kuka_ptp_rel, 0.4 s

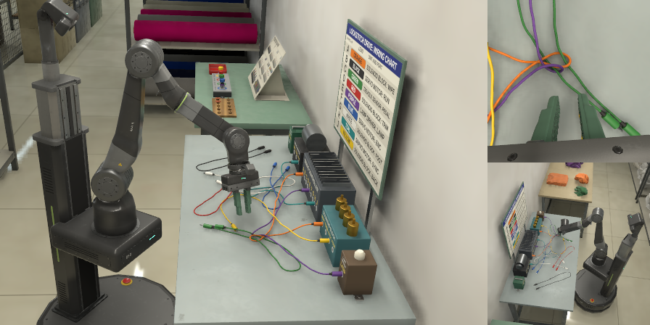R joints -26 23 100 -20 49 71, 511 87 77, 26 -16 -95, -54 -84 0, 21. Torso joints 296. Base. Camera 1137 -1179 921, -40 81 -43, 88 47 5

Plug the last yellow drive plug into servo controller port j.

PTP_REL {A1 -2.00, A2 -1.61, A3 4.58, A4 -1.34, A5 -0.73, A6 7.65}
